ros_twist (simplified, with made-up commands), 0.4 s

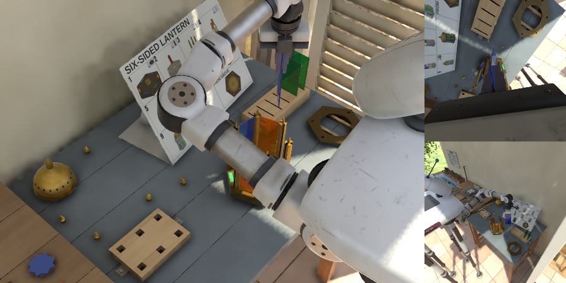R 574 -349 283, -1 -4 -100, -81 -58 3, 2. Base. Camera 74 600 1123, 41 -56 -72, -80 -60 1

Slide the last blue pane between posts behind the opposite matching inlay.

twist: {linear: {x: -0.072, y: 0.121, z: 0.066}, angular: {x: -0.05, y: -0.03, z: -0.68}}
gripper: {position: 0.000}
cmd_vel: {linear: {x: 0.000, y: 0.000}, angular: {z: 0.000}}
